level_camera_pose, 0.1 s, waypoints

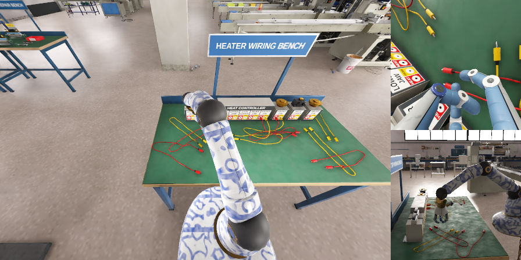R 85 637 596, 48 88 4, -87 48 -9, 26, tips 0 28 103, 15 8 146, -15 8 147. Base. Head 0 49. Camera 711, 0 75 66, 100 0 0
R521659399548588504413548491026t500500500i500500500m500500500 B500500500 E500500

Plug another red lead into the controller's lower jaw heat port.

R522662401543588523424548457026i500501500m500500499 B500501500 E503501
